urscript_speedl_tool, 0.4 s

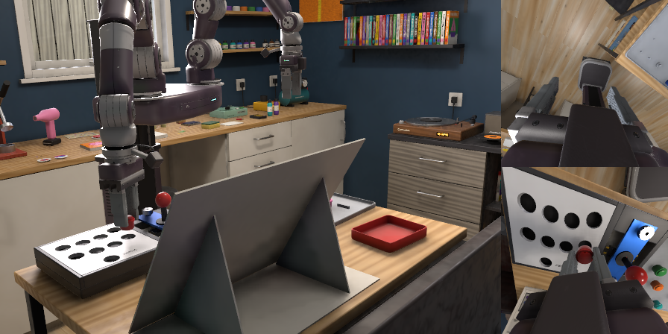R -270 353 963, 0 100 -1, 29 1 96, 32. L 132 176 1623, 0 100 0, -39 0 -92, 94. Base. Camera 1263, -1 25 97, 100 3 0

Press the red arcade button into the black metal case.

speedl(in_tool([0.000, 0.000, 0.006, 0.00, 0.00, 0.00]), a=5) # right
rq_move(255) # right
speedl(in_tool([0.000, -0.001, 0.000, 0.00, 0.00, 0.00]), a=5) # left
rq_move(0) # left
set_base([0.000, 0.000, 0.000])
